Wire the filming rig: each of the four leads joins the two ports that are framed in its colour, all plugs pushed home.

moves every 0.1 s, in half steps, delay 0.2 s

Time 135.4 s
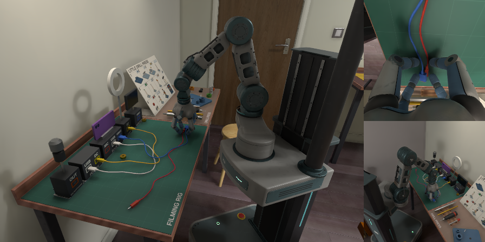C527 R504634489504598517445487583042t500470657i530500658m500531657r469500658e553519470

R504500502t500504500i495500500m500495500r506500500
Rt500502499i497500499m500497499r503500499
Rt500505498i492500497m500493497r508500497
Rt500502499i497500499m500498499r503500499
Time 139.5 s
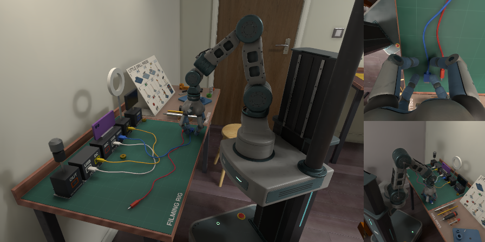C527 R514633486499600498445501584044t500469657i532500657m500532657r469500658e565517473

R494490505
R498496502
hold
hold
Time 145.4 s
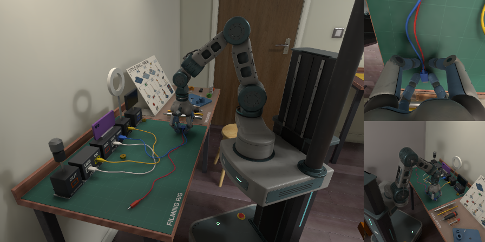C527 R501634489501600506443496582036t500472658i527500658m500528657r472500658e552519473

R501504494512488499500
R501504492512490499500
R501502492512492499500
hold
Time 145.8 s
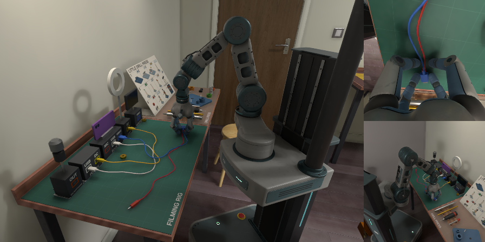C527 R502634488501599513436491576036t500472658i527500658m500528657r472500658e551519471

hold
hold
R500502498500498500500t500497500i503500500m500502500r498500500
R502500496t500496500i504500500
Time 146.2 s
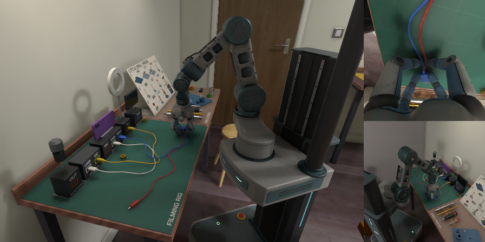C527 R502634487501599517434488574035t500473657i527500657m500527657r472500658e551519470

R502500496500494500500
R502500496500492500500
R502502496500492500500t500498500i501500500
R502502498500494500500t500498501
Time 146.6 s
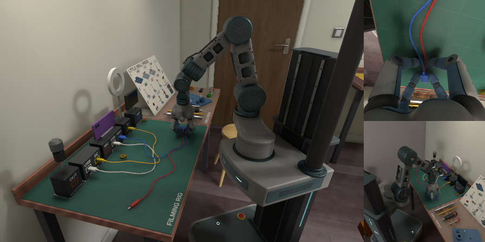C527 R502634487500599517431488571040t500470657i530500657m500529657r470500658e552519470

R502500498
Rm500499499r502500499
Rt500500501i500500501m500501500r500500499
Ri499500500m500501500
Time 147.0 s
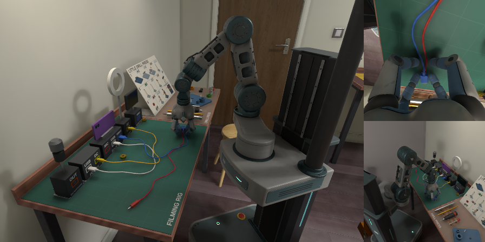C527 R502634486500599517429488570040t500470657i530500657m500529657r471500657e552518470

R500502500502498500500t500505500i495500500m500495500r506500500
R500504502502496500500t500513500i488500500m500489501r511500501
R500504504500496500500i488500500m500489500
R500502504t500511500i488500500m500501500r499500500
R500500502t500506497i491500496m500487495r513500495
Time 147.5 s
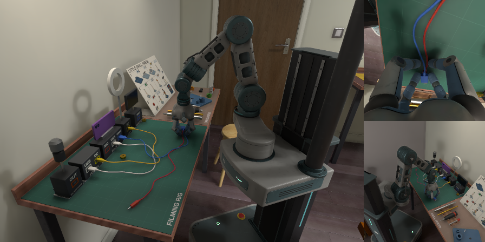C527 R502634486500598517428488568026t500480658i522500658m500525659r476500659e552518470

Rt500511494i483500491m500476489r524500489
Rt500514491i478500486m500468484r532500484
R500500500m500470485r530500485
Rt500510495i482500490
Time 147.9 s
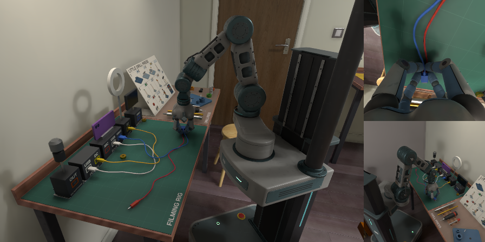C527 R503634486500598517428488568016t500489654i513500655m500524658r477500659e552518470

Rt500509495i483500490
Rr530500484
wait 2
R500494500
R500484500
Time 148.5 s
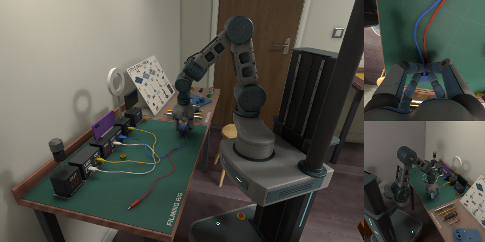C527 R503634486500598518428488568015t500489654i512500655m500524659r477500659e552518470

R500472500
R500466500
R500476500
hold
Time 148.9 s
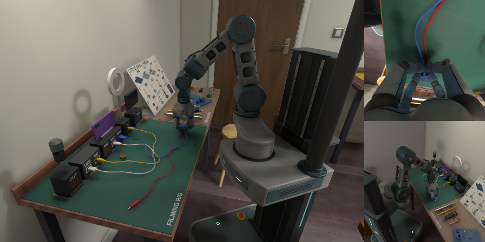C527 R503630486499598517428488568015t500489654i512500655m500524659r477500659e556517470

hold
hold
R494490503500492500500
R488478505500482500500
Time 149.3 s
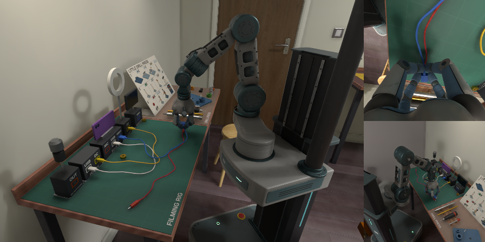C527 R503628486500598517428488568015t500490654i512500654m500524659r477500659e557517470

R481464510500472500500
R475456513500466500500
R470458517502462500500
R466466520502462500500
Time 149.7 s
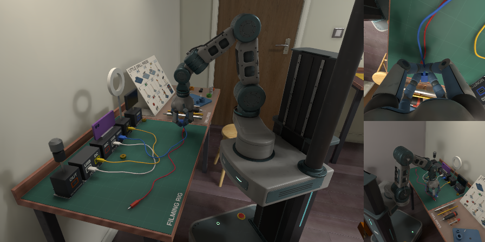C527 R500622488497599517418488556015t500490654i512500654m500524659r477500659e560516470

R460474522500462500500
R456482523500462500500
R452488525500460500500
R451494527500460500500
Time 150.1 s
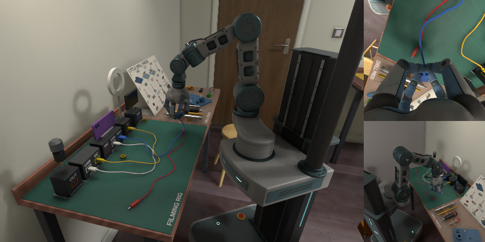C527 R492616492492598516406488531015t500490654i512500654m500524659r477500659e558517471

R449498528500462502500
R449502528502462502500e465516516
R451506527502462500500
R455510527500460500500
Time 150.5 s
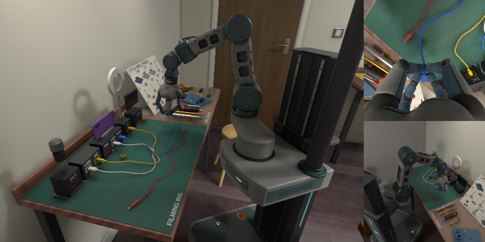C527 R481615498488598513401488503015t500490654i512500654m500524659r477500659e550519474

R454518525500460502500
R460526522500462502500
R466534518500462502500
R471540515500464502500
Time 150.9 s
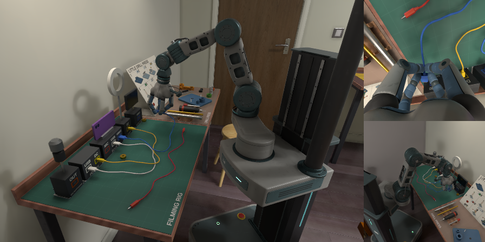C527 R471618503485598509404488474015t500490654i512500654m500524659r477500659e542522478

R479536512500472502500
R487526507500480500500
R494514503
hold
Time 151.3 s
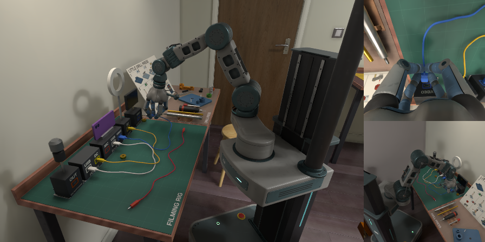C527 R466625506483598505413487453015t500490654i512500654m500524659r477500659e535526482

R500500502502500502500
hold
hold
R486502501
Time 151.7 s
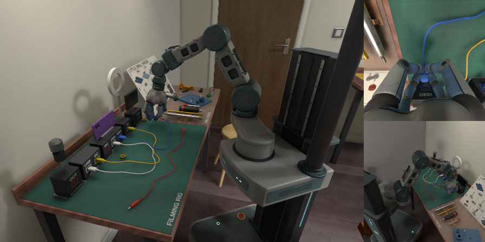C527 R465627507483598505414487450015t500490654i512500654m500524659r477500659e535526482

R472506503
R464510504
R466510504
R472506505
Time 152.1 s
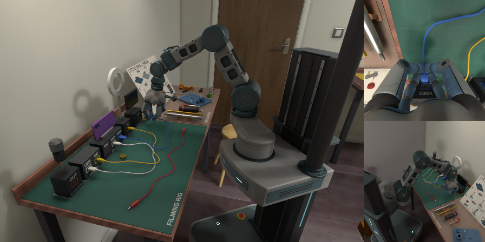C527 R461627507483598505414487450014t500490654i512500654m500524659r477500659e531528482

R478502504500498502500
R484500504
R488500503
R488500503
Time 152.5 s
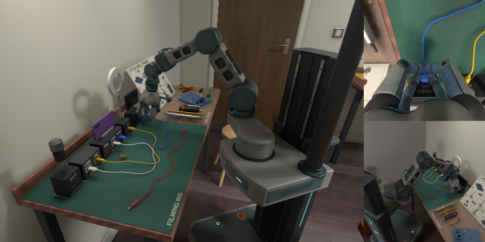C527 R456629508482598505415487449014t500490654i512500654m500524659r477500659e527530483

R488500503
hold
hold
hold
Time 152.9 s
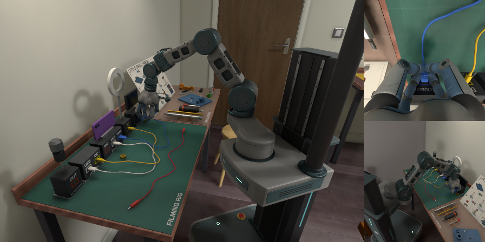C527 R455629509482598505415487449014t500490654i512500654m500523659r477500659e526531484

R488500501t500515490i473500480m500460474r541500473
R484500504t500521485i465500471m500452464r548500463
R482500504500500502500m500452463r549500462
R482500504i465500471m500452463
R482500504500500504500
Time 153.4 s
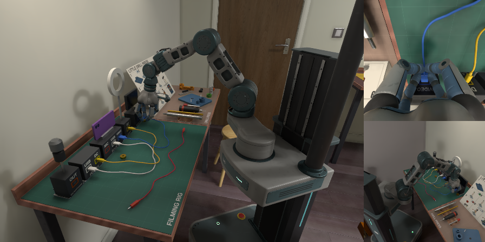C527 R454629509482598505415487449012t500491653i511500654m500522658r477500659e525531484

R480500504
R480500504
hold
hold
